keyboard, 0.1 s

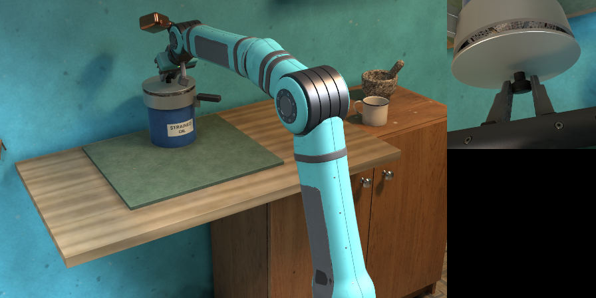R -188 609 1734, -34 69 64, -88 0 -48, 27. Base. Camera 827, -2 44 90, 100 4 0

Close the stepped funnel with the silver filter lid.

> f3 x27
